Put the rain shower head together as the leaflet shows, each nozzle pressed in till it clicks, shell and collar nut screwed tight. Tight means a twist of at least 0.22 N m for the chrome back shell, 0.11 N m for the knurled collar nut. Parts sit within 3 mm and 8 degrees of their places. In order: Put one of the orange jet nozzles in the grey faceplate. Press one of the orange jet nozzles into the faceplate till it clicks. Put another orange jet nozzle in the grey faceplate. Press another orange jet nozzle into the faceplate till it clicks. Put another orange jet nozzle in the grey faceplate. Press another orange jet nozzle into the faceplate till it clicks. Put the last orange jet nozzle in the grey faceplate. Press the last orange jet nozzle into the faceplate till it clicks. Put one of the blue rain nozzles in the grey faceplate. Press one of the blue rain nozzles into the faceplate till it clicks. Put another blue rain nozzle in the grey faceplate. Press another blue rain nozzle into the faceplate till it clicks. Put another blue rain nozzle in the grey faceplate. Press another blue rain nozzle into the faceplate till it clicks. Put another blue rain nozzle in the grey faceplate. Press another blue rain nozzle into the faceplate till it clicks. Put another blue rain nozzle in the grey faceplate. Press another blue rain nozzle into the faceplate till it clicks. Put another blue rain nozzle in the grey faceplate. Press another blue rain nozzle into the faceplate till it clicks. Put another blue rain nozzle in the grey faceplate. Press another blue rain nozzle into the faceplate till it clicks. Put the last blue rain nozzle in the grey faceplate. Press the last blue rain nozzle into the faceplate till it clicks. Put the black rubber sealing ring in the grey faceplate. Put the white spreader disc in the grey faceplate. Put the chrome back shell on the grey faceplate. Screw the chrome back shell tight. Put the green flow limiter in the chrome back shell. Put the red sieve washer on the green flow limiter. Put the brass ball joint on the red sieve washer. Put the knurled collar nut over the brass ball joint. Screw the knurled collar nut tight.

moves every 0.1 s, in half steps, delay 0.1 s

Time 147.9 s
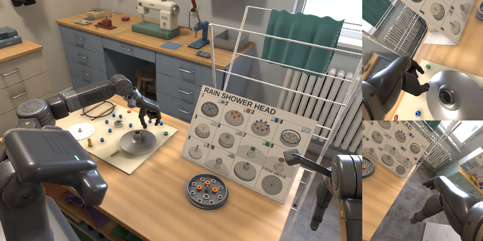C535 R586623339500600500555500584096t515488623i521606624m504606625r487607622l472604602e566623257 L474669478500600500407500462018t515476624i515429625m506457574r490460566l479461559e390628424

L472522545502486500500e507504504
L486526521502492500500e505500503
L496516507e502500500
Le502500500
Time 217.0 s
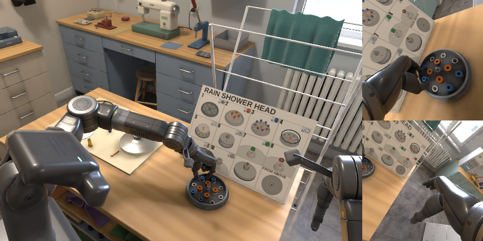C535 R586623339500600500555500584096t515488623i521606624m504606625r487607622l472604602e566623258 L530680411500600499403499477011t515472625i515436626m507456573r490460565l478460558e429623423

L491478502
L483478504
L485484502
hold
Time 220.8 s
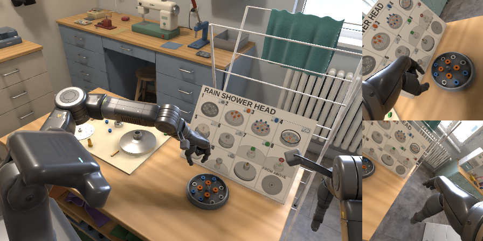C535 R586623339500600500555500584096t515488623i521606624m504606625r487607622l472604602e566623258 L517663422500600500408500461016t515475624i515431625m507456575r490460566l478460558e418615423

L402488595500478500500t500499500e408510506
L400498594500478500500e413518503
L400500592500476502500e416518497
L400496592500476502500e423516493
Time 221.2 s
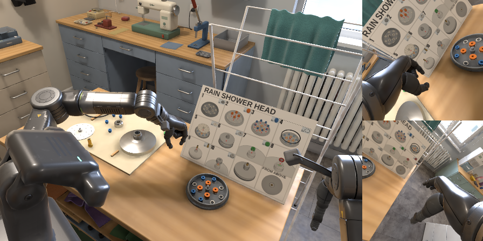C535 R586623339500600500555500584096t515488623i521606624m504606625r487607622l472604602e566623258 L497662442500600499416500446016t515474624i515431625m507456575r490460566l479461559e399618424

L402498593500478500500
L402498593502478500500
L400498594502476500500
L402498593500478500500
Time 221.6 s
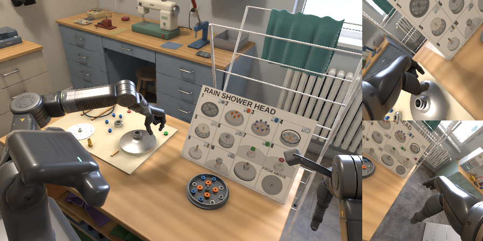C535 R586623339500600500555500584096t515488623i521606624m504606625r487607622l472604602e566623258 L479662459500600500424500435015t515474624i515431625m507456575r490460566l479461559e385623422

L402498593500478500500e460514486
L403498591500478502500e468506488
L403496591501476502500e477506492
L403498591502476500500e481508493
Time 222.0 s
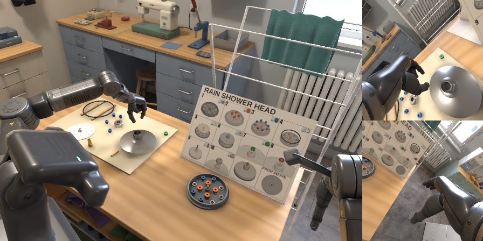C535 R586623339500600500555500584096t515488623i521606624m504606625r487607622l472604602e566623258 L456662482500600499438499422015t515474624i515431625m507456575r490460566l479461559e377625419

L403498591502478500500e489506495
L405502590502478500500e498504501
L410508587502478500500e507502504
L424520574502476500500
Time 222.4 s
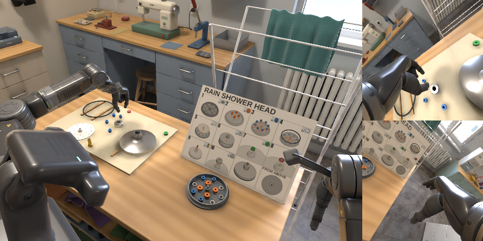C535 R586623339500600500555500584096t515488623i521606624m504606625r487607622l472604602e566623258 L439663499500600499449499414015t515474624i515431625m507456575r490460566l479461559e376626419

L441536553502476500500
L465546532502480500500
L484544515502488500500
L495530503502494500500
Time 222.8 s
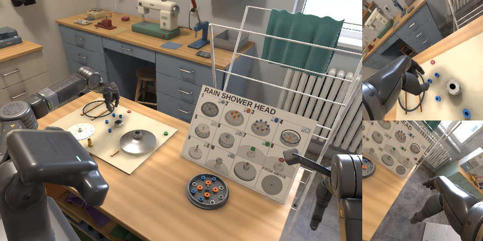C535 R586623339500600500555500584096t515488623i521606624m504606625r487607622l472604602e566623258 L430672507500600499461500408015t515474624i515431625m507456575r490460566l479461559e377628420

hold
L501500496500500500500
hold
hold
hold
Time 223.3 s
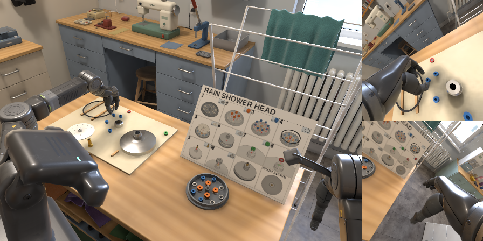C535 R586623339500600500555500584096t515488623i521606624m504606625r487607622l472604602e566623258 L430674507500600499462500407015t515474624i515431625m507456575r490460566l479461559e377629420

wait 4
L501494496
L501494494
hold
hold
hold
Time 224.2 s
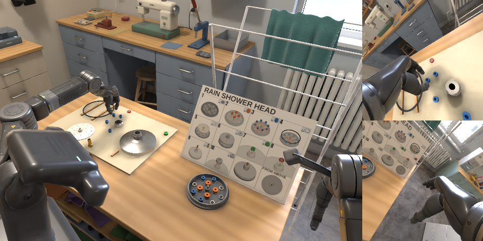C535 R586623339500600500555500584096t515488623i521606624m504606625r487607622l472604602e566623258 L430674507500600499462500407015t515474624i515431625m507456575r490460566l479461559e377629420

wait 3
L498514500
L496530499
L496530499
L499518498
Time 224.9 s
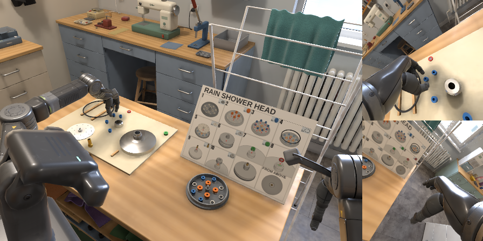C535 R586623339500600500555500584096t515488623i521606624m504606625r487607622l472604602e566623258 L430679507500600499462499407015t515474624i515431625m507456575r490460566l479461559e377630420

hold
L500500498
L500496498
hold
Lt500498500i499501500
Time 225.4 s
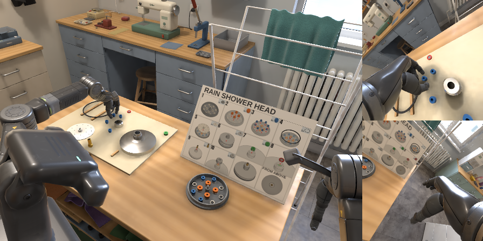C535 R586623339500600500555500584096t515488623i521606624m504606625r487607622l472604602e566623258 L430680507500600499462500407015t515474624i515431625m507456575r490460566l479461559e377631420

Lt500496500i499503500
Li500503500
Lt500496500i500504500
Lt500497500i500504500
Lt500497500i500504500
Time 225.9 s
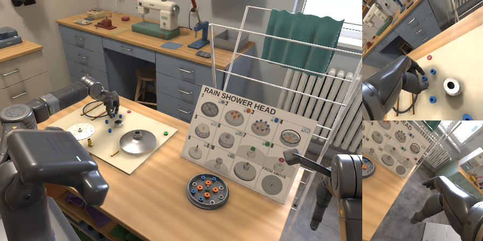C535 R586623339500600500555500584096t515488623i521606624m504606625r487607622l472604602e566623258 L430680507500600499462500407009t515469624i515435625m507456575r490460566l479461559e377631420

Lt500497500i501504500
Lt500497500i501504500
Lt500497500i501504500
Lt500501500i500501500
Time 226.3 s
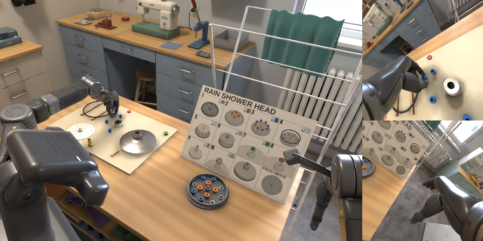C535 R586623339500600500555500584096t515488623i521606624m504606625r487607622l472604602e566623258 L430680507500600499462500407004t515467624i516439626m507456575r490460566l479461559e377631420

Lt500498499i500503499m500500498r500500498l500500499
Lt500497499m500500497r500500497l500500498
L500494498t500495499i500504499m500500497
L500476498m500500497r500500498l500500498
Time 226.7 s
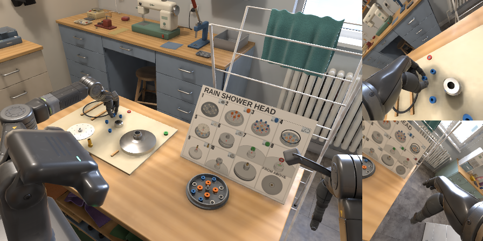C535 R586623339500600500555500584096t515488623i521606624m504606625r487607622l472604602e566623258 L430680507500600499462500407004t515467624i516440625m507456573r490460564l479461558e377631420

L501452496502504500500r500499498
L510430486502510500500t501496499i501504499m500500498
L521420472500516500500
Re500500500 L547430444500518500500e493480494
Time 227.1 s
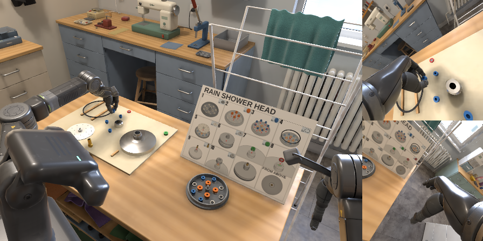C535 R586623339500600500555500584096t515488623i521606624m504606625r487607622l472604602e566623258 L431670506500600500458500409003t515466624i516440626m507456570r490459562l478461556e376628419

L572448417500520500500e489486493
L585472400500520502500e490492491
L590490397500518502500e497496497
L593498393498518500500e504494501
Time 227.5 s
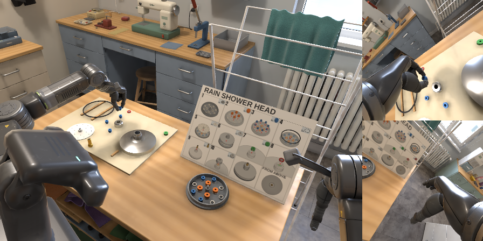C535 R586623339500600500555500584096t515488623i521606624m504606625r487607622l472604602e566623258 L448661487499600501444500417003t515466624i516440626m507456570r490459562l478461556e374626418

L593498392498520500500
L591496393498520500500
L593498393498520500500
L593498393498518500500e538480512
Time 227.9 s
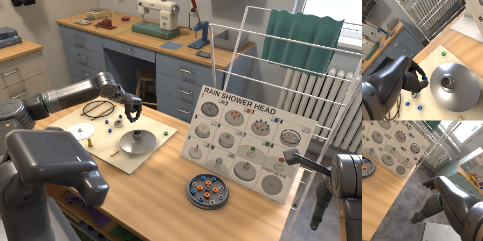C535 R586623339500600500555500584096t515488623i521606624m504606625r487607622l472604602e566623258 L465661467499600500435500424003t515466624i516440626m507456570r490459562l478461556e378625419

L593498393500518500500e548476514
L593496393500520498500e554474514
L593498393498520500500
L593498393498520500500
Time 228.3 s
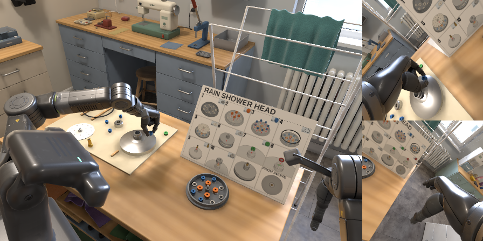C535 R586623339500600500555500584096t515488623i521606624m504606625r487607622l472604602e566623258 L484661445500600500425500434003t515466624i516440626m507456570r490459562l478461556e389619422

L591498393500520500500
L590498395500518498500e590472504
L591498393500518498500e595470499
L590498395500520500500e600476494
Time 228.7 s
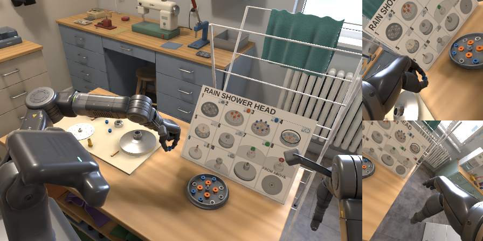C535 R586623339500600500555500584096t515488623i521606624m504606625r487607622l472604602e566623258 L504662423499600500417500445003t515466624i516440626m507456570r490459562l478461556e407614423

L591496393498520500500e604482489
L590500395498518500500e608486482
L590500397500518498500e605488475
L582514405500520498500e598498473
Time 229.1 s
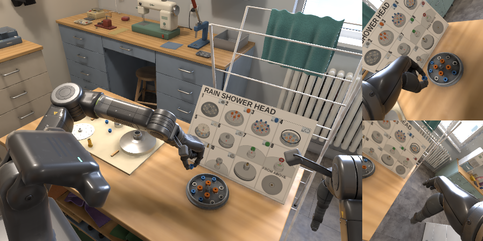C535 R586623339500600500555500584096t515488623i521606624m504606625r487607622l472604602e566623258 L523662401499600500410499457003t515466624i516440626m507456570r490459562l478461556e430610420

L568530418500520498500e583508473
L544548447498518500500e557526486
L524556471498518500500e532530496
L504550491500512498500e509528504
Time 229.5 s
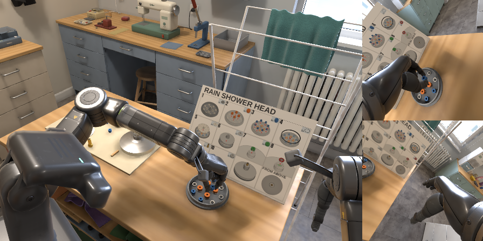C535 R587623339500600500555500584096t515488623i521606624m504606625r487607622l472604602e566623258 L536669386499600500405499470003t515466624i516440626m507456570r490459562l478461556e443614416

L498536500500508498500
L498516501
L498504501
hold
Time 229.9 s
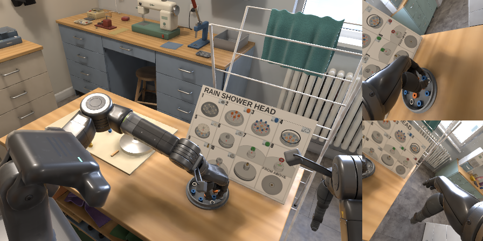C535 R586623339500600500555500584096t515488623i521606624m504606625r487607622l472604602e566623258 L537676386499600500403499475003t515466624i516440626m507456570r490459562l478461556e443617417

hold
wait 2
L496498501
L495498503
L495498503
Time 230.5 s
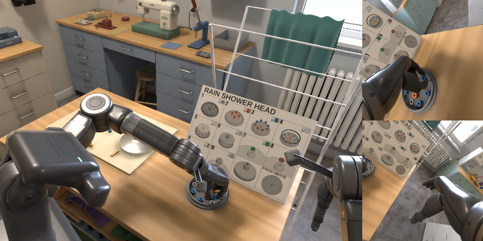C535 R586623339500600500555500584096t515488623i521606624m504606625r487607622l472604602e566623258 L536676386499600500403500475003t515466624i516440626m507456570r490459562l478461556e443617417

hold
Lt502497500i500504499
hold
hold
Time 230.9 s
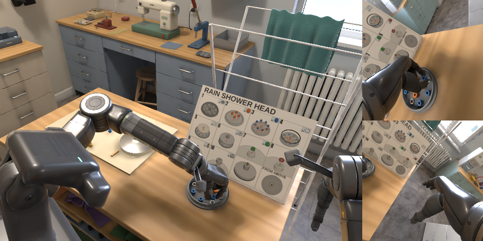C535 R586623339500600500555500584096t515488623i521606624m504606625r487607622l472604602e566623258 L536676386499600500403499475004t516467625i516440626m507456570r490459562l478461556e443617417

hold
Lt500496498
hold
hold
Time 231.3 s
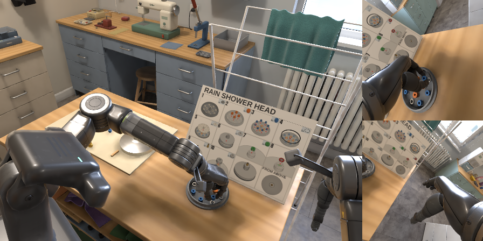C535 R586623339500600500555500584096t515488623i521606624m504606625r487607622l472604602e566623258 L536676386499600500403499475004t516466624i516440626m507456570r490459562l478461556e443617417

hold
L496506501
L496514501500500498500
L498516501
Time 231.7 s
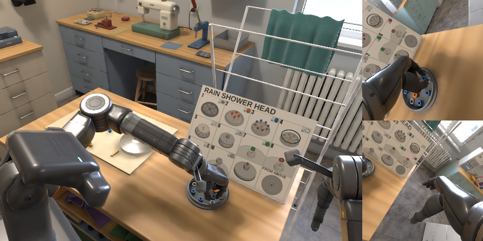C535 R586623339500600500555500584096t515488623i521606624m504606625r487607622l472604602e566623258 L536677386499600500403500475004t516466624i516440626m507456570r490459562l478461556e443618417

L498512500
L498508500
L498508500
hold
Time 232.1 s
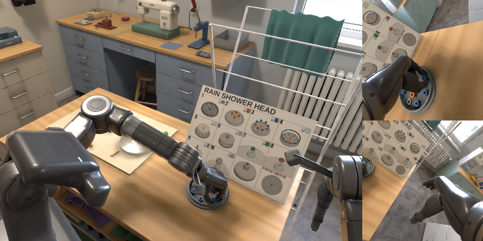C535 R586623339500600500555500584096t515488623i521606624m504606625r487607622l472604602e566623258 L536680386500600500403500475004t516466624i516440626m507456570r490459562l478461556e443619417

hold
hold
Lt499498500i500502500
Lt500499500i500501500
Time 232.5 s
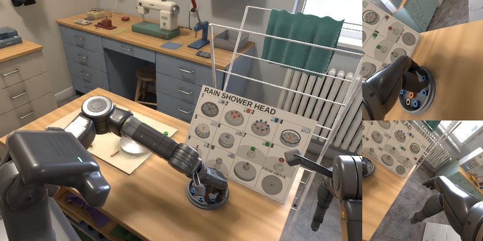C535 R586623339500600500555500584096t515488623i521606624m504606625r487607622l472604602e566623258 L536681386500600500403500475004t516467624i515440626m507456570r490459562l478461556e443620417

Lt500501500i500499500
Lt501502500i500498500
Lt501503500i500497500
Lt500503500
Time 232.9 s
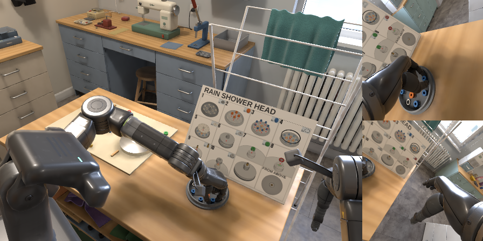C535 R586623339500600500555500584096t515488623i521606624m504606625r487607622l472604602e566623258 L536681386500600500403500475007t516469624i516438626m507456570r490459562l478461556e443620417

Li499497500m500500502r500500501l500500501
Lt499501500r500500502l500500502
Li500499499m500501503
Lm499500502r500500502l500500502
L496494499m499500502r500500502
L496488499l501500501
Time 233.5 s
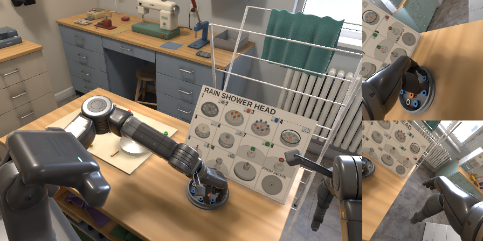C535 R586623339500600500555500584096t515488623i521606624m504606625r487607622l472604602e566623258 L536680386500600500403500475010t515471624i515436625m506456573r490459565l478461559e443620417

L494482500m500500501r500501501
L487478503
L487480503
L491488502
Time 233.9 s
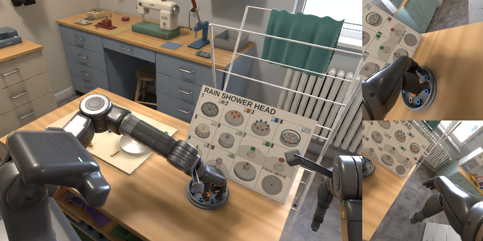C535 R586623339500600500555500584096t515488623i521606624m504606625r487607622l472604602e566623258 L535677387500600500403500475010t515471624i516436625m506456574r490460566l479461559e441618418

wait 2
Lt500498500i500501500
Lt500495500i500503500
hold
Lt500496500i500504500
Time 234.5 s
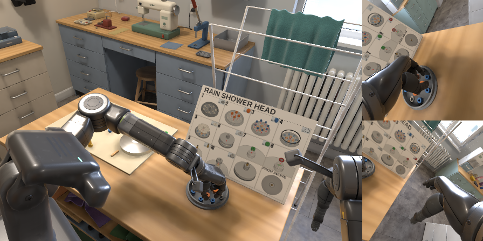C535 R586623339500600500555500584096t515488623i521606624m504606625r487607622l472604602e566623258 L534677387500600500403500475005t515467624i516438625m506456574r490460566l479461559e441618418

Lt499496500i500504500
Lt499496500i500504500
Lt500496500i501504500
Lt500496500i500504500
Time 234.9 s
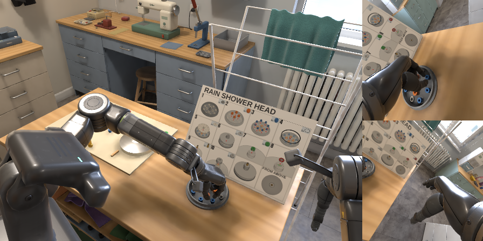C535 R586623339500600500555500584096t515488623i521606624m504606625r487607622l472604602e566623258 L534677387500600500403500475000t515463624i516442625m506456574r490460566l479461559e441618418

Lt500496500i500504500
Lt500496500i500504500
Lt500496500i501505500
L498502501t500497499i500503499
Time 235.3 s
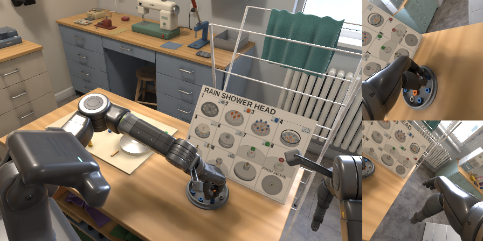C535 R586623339500600500555500584096t515488623i521606624m504606625r487607622l472604602e566623258 L534677387500600500403500475000t515459625i516446626m506456574r490460566l479461559e441618418

L496506501t501492497i502508497m500500498r500500498l500500499
L496510501t501492498m500500497r500500497l500500497
L496514501t500496499i500502499m500500497r500500497
L495516503t500497499i499500500r500499499l500500499
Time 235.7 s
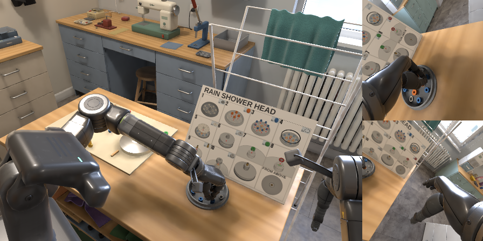C535 R586623339500600500555500584096t515488623i521606624m504606625r487607622l472604602e566623258 L534678387500600500403500475000t515460625i518450625m506456572r490460564l479461557e441619418

L493520502i499498501m500500501r500500501l500500501e500506502
L493522504t500496499m500500502r500500502l500500502e502504500
Lt500495499i501500500
Lt501492498i501503499m500501500r500499500l501500500
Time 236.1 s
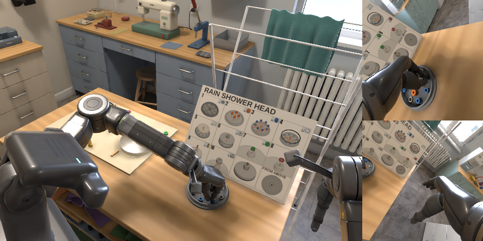C535 R586623339500600500555500584096t515488623i521606624m504606625r487607622l472604602e566623258 L535678387502600500403502475000t514461625i517450625m506456573r490460565l479461558e440619418

Lm500500498r500499498l500500498
L493520502i500502499m500500497r500500498
L494512500t500498498i499497500m500500499r500500499l500500499
L494498499t500508499i498487501m500500502r500500502l500500502
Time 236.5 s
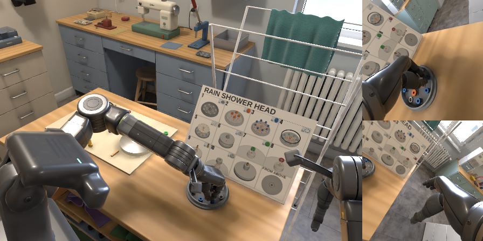C535 R586623339500600500555500584096t515488623i521606624m504606625r487607622l472604602e566623258 L535678387502600500403502475000t515461625i518450625m506456570r490459563l478461557e440619418

L496480499499498504500t500514499i498482501m500500504l500500502
L496458501500494502500t500514500i498482501
L487434511500490500500t500508500i499490500r500500502l500500501
L470426528500486500500i499497500e469460500
